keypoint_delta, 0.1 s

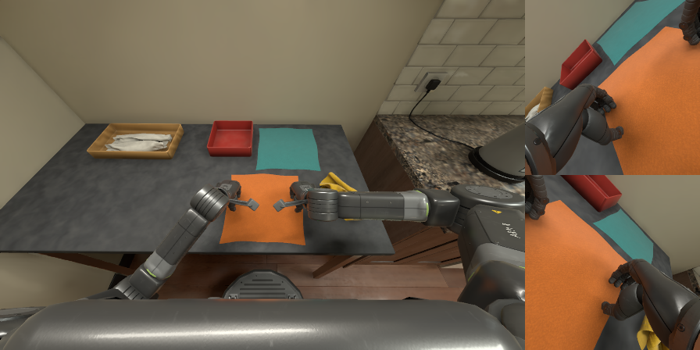R 120 571 306, 0 100 2, -10 -2 100, 40, tips 15 20 124, 21 74 125, 4 74 125, -13 75 122, -28 77 109. L -100 572 311, 0 100 3, -11 3 -99, 39, tips 15 -20 124, 21 -74 125, 4 -74 125, -12 -75 122, -28 -76 109. Base. Head 0 53. Camera 593, 0 80 60, 100 0 0

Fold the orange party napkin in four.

R500504500499500504500500495t500500500i500500500m500500500r500500500l500500500 L500505500501499505500499496t500500500i500500500m500500500r500500500l500500500
